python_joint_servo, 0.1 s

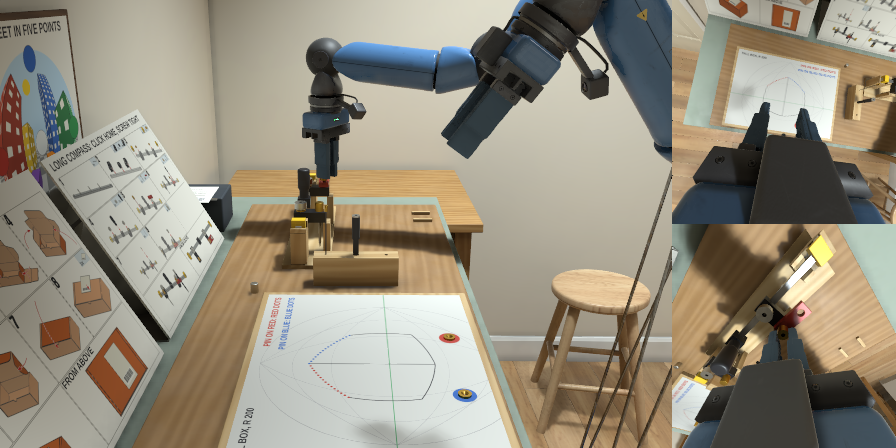R joints 13 36 60 0 -96 22, 629 -338 130, 0 0 -100, -57 -82 0, 14. L joints 10 -1 145 6 -108 -6, 457 257 320, 59 0 -81, 0 -100 0, 40. Torso joints 826. Base. Camera 574 1009 475, 3 -95 -32, -100 -2 -1
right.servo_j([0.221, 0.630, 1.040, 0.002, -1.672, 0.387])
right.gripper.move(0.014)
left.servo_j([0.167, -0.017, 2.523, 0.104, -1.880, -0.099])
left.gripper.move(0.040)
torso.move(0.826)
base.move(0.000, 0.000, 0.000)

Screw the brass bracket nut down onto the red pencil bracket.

right.servo_j([0.215, 0.637, 1.025, 0.002, -1.662, 0.898])
right.gripper.move(0.000)
left.servo_j([0.165, -0.016, 2.523, 0.103, -1.880, -0.099])
